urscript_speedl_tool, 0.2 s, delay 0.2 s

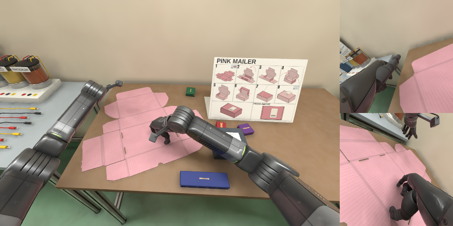R -46 530 393, -1 100 1, -66 -2 75, 40, tips 11 10 119, 15 88 122, 6 44 74, -10 40 66, -22 39 60. L -341 487 608, -4 96 27, 52 26 -81, 0, tips 65 -96 80, 22 -105 125, 5 -67 102, -9 -33 67, -22 -33 62. Base. Head 0 42. Camera 544, 0 69 72, 100 0 0

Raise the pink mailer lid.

speedl(in_tool([-0.002, 0.000, 0.001, 0.00, 0.00, 0.00]), a=5) # right
rq_move(159) # right
set_thumb([0.000, 0.000, 0.000]) # right
set_index([0.000, 0.000, 0.000]) # right
set_middle([0.000, 0.000, 0.000]) # right
set_ring([0.000, 0.000, 0.000]) # right
set_little([0.000, 0.000, 0.000]) # right
speedl(in_tool([0.005, 0.011, 0.110, 0.05, -0.08, -0.03]), a=5) # left
rq_move(255) # left
set_thumb([0.000, 0.000, 0.000]) # left
set_index([-0.003, -0.006, -0.002]) # left
set_middle([0.000, 0.000, 0.000]) # left
set_ring([0.000, 0.000, 0.000]) # left
set_little([0.000, 0.000, 0.000]) # left
set_base([0.000, 0.000, 0.00])
set_head([0.00, 0.00])
